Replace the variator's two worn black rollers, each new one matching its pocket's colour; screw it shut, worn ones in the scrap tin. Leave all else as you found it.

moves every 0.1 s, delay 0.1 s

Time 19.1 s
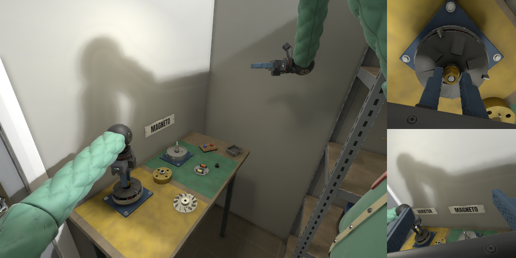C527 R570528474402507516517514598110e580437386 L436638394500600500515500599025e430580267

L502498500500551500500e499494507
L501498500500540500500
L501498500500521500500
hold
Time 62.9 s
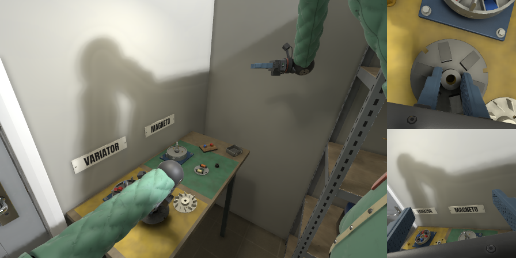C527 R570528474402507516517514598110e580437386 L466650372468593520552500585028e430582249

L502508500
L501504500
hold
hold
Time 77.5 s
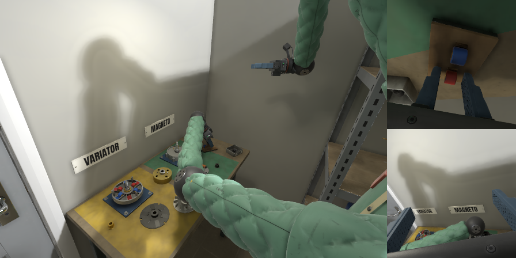C527 R571529475402507516517514598110e579437385 L533652497543588518460500592030e503606360

hold
hold
hold
L500497498
L500490498
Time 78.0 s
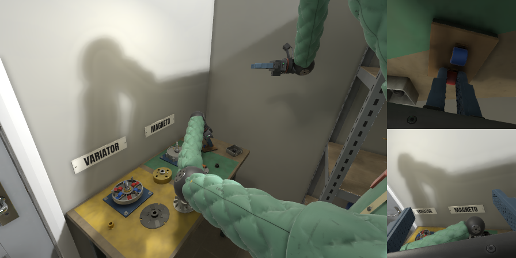C527 R571529475402507516517514598110e579437385 L533652497543588518460500592014e503606360

L499482498
L495472493501501501500
L489466486502503503500
L479466475504508506500e471492487
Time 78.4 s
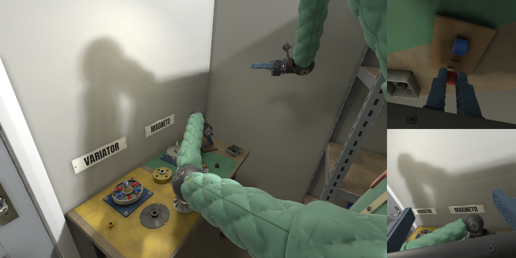C527 R571529475402507516517514598110e579437385 L532646496543589519461500592014e501605359

L471471465506512509500
L462478457508515512500
L459485452508518513500
L457492450508519514500
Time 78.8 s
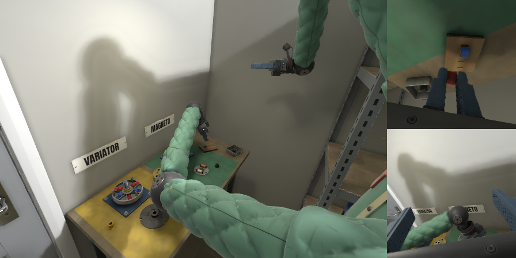C527 R571529475402507516517514598110e579437385 L521634483534592521476487596014e484605348

L456495449507520515500
L457498450506519515500
L455497449505520516500
L456498448505520516500
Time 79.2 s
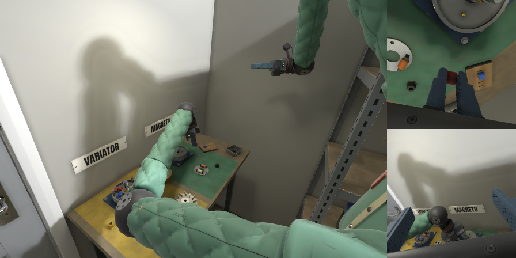C527 R571529475402507516517514598110e580437386 L504632463520595523506475597014e466605329

L456498449504520515500
L456499448503520516500e465486452
L456497450502520516500
L457497450501519516500
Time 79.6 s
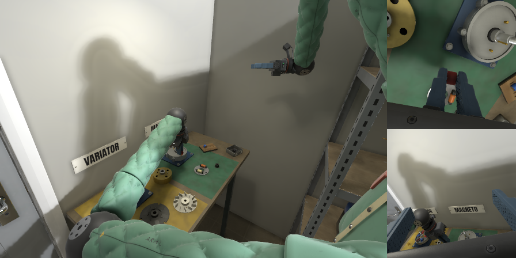C527 R571529475402507516517514598110e580437386 L484632439502597526543475587014e446599303

L456497449501519516500
L457498450500519516500
L457497451499519516500
L457497450498519516500
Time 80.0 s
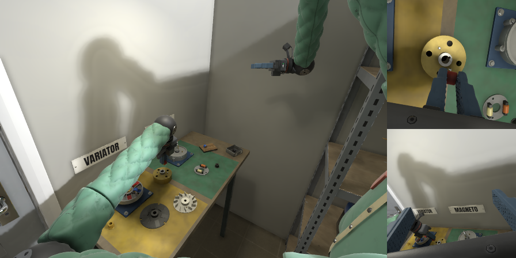C527 R571528475402507516517514598110e580437386 L468631421489595528567486573014e438593285

L459498452498519516500
L461501454497517515500
L465505458497514513500
L472509466498510509500
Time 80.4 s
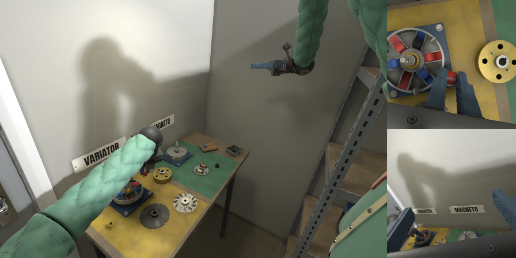C527 R570528474402507516517514598110e580437386 L450631400475592530585506553014e431585262

L478512473498506506500
L485511481
L490509487
L496505494500500501500
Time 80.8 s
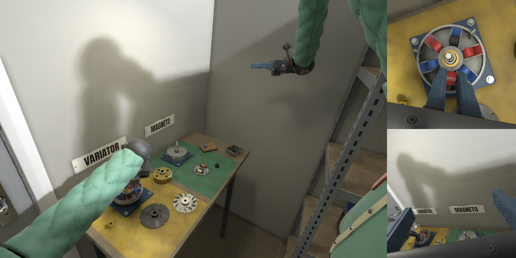C527 R570528474402507516517514598110e580437387 L440636388470590530589515544014e430583248

hold
hold
hold
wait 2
L503498501
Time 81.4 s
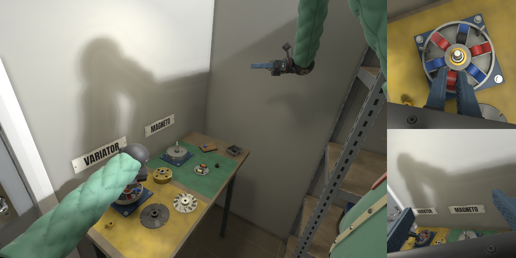C527 R570528474402507516517514598110e580437387 L439638387469590530589516544014e431583246

hold
hold
hold
L501501500
L501504500
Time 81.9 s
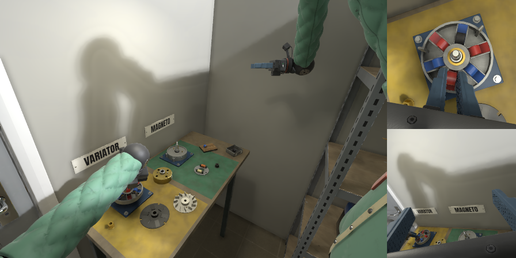C527 R570528474402507516517514598110e580437387 L439638387469590530589516544014e431583247

L501507500
L502507500
L502507500
L502506500
